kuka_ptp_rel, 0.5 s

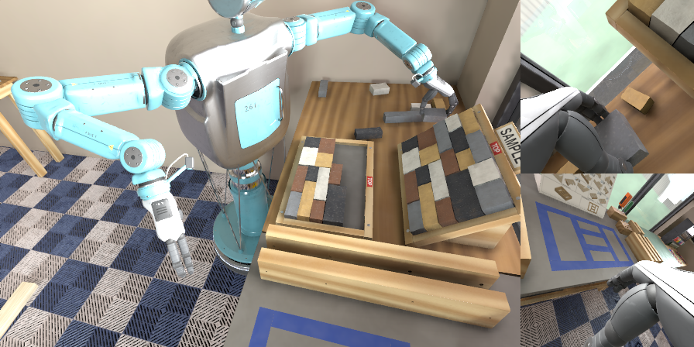R joints 58 111 -60 133 59 -54 66, 380 -475 164, 0 0 -100, 91 -42 0, 96, tips 15 -12 123, 21 106 124, 4 106 125. L joints 98 79 -105 96 53 -52 64, 526 518 82, 0 1 -100, -86 -50 0, 67, tips 15 -5 125, 21 -87 125, 4 -88 125. Torso joints 260. Base. Camera 812 -577 715, -58 47 -67, 69 71 -10

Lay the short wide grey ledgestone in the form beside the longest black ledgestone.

L: PTP_REL {A1 -2.94, A2 7.95, A3 1.25, A4 24.36, A5 -7.77, A6 -2.04, A7 1.72}
L: GRIP(52.8)
